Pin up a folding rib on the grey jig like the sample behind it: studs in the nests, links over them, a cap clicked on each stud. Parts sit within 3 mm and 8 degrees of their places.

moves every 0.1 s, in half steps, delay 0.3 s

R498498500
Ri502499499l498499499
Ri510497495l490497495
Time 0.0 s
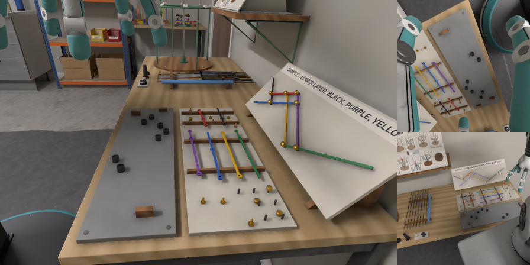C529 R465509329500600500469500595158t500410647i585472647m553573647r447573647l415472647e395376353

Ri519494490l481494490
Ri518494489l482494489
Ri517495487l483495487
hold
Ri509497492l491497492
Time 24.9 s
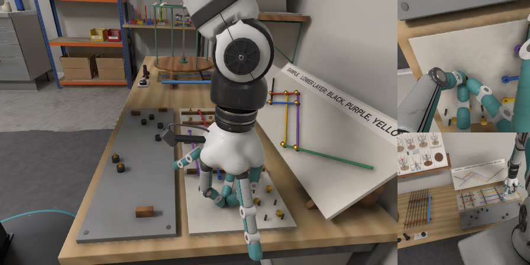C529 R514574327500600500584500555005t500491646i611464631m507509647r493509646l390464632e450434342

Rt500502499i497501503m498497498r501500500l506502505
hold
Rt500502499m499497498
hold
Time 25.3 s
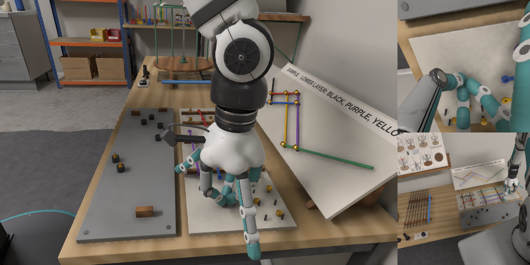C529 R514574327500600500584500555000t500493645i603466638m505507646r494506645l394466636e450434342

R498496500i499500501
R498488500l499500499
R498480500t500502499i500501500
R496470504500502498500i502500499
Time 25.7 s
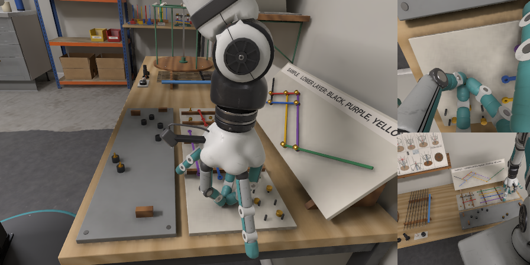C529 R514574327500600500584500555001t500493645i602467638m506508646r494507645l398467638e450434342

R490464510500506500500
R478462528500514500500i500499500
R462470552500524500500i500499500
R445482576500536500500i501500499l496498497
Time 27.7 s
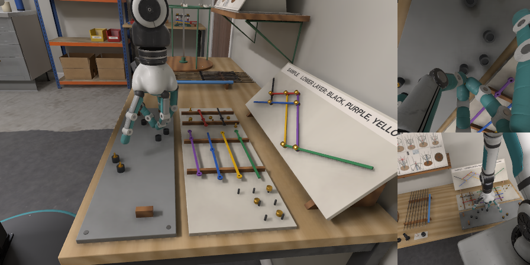C529 R477566379500600500596500471001t500492645i592470644m507507646r494506645l407470644e439408373

R498516498
R500520498
R500518498
R498514498i501500500r500499500l499500500
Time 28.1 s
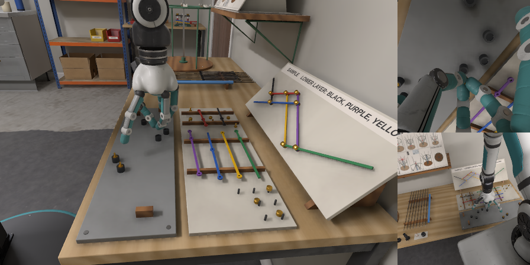C529 R477566379500600500596500471001t500492646i595469642m507507646r494506645l405469642e439409373

R500508500
R500504500
R498504500
R498502498t500501499m499498499
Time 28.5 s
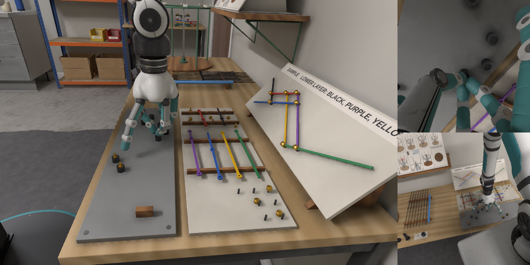C529 R477570379500600500596500471001t500492646i596469642m507507646r494506645l404469642e441412373

Rt500501500m501500500r500501500
Rt500499500
Rm500501500r499502500
Rt500499500m500501500
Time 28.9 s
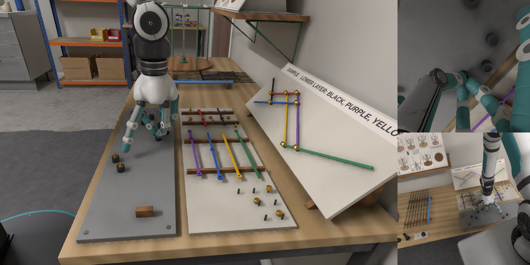C529 R477571379500600500596500471001t500492646i596469642m507507646r494506645l404469642e442413373

Rt500498500m501502500r498502501
Rt500496500m503504500r496505501
Rt500496500m502503500r496506501
Rt500496500i505498496r498504501l495498496
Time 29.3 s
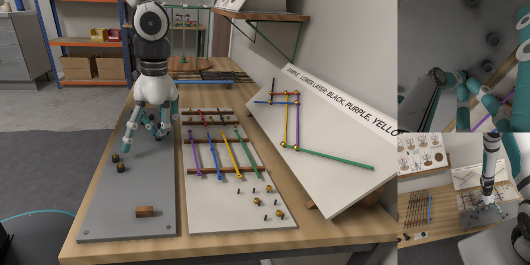C529 R477571379500600500596500471003t500491646i596469642m507508646r494507645l404469642e442413373

Ri511496493m500502500l489496493
Ri512496491l488496491
Rt500499500i510497492l490497492
Rt500499500i504499497r500501500l494498494
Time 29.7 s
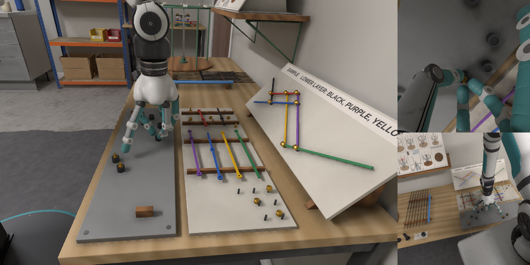C529 R477571379500600500596500471013t500486646i597469641m509511646r490512646l403468641e442413373

Rt500499501i502499498l496499496
Ri504499496l497499498
R498496500i504499496
R498490500t500505497i502499498m497497498r503496498l501500501
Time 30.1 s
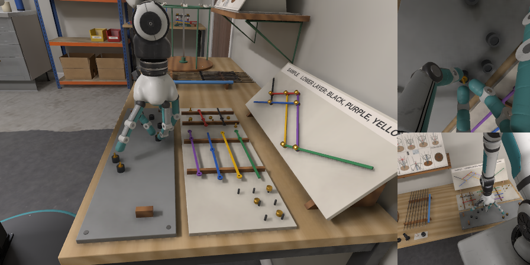C529 R477571379500600500596500471015t500485646i608465634m509513646r490512646l390464631e442413373

R500484500t500502500i502499498m500499500r501500500l501500500
R504480500t500502499i501500499m499499499r501499499
R524478508t500507496i497501503m496495497r504495497l500501500
R552478520t500499501i501500500m500501501r500500501l496499497
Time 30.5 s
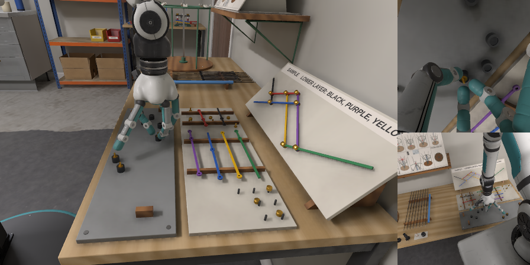C529 R477571379500600500596500471014t500485646i612464630m509512646r491512646l387463629e441412373

R580484533t500500501m500500501r500500501l496499496
R606492543t500504498i498501502m497497498r503497498l498499498
R624500549t500498501i501500499m501501501r500501501l496499496
R628504551i502499498l496499496
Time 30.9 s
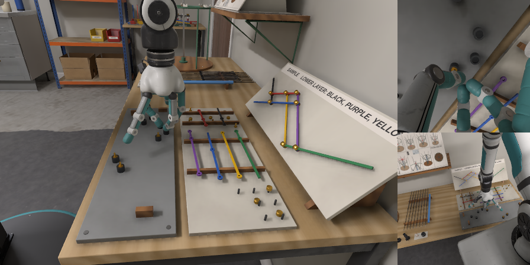C529 R482566381500600500596500471006t500490644i611464630m507509645r493510645l392465634e440411374

R622506549l496499496
R616506545
R594508537
R562506524
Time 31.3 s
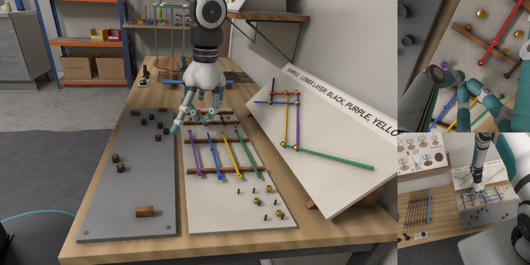C529 R508566391500600500596500471009t500488646i611464631m508510646r492511646l391465633e447423379

R534502512
hold
hold
hold
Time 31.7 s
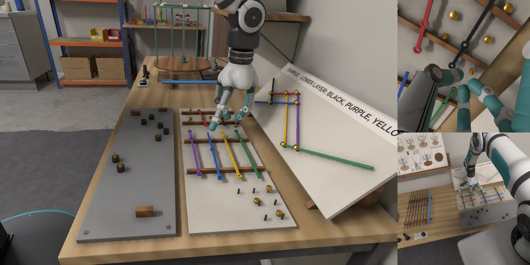C529 R528568400499600500596501471011t500486646i613463629m508511646r492511647l391465633e452440382

R500498498
R500504500
R500514500
R500522500
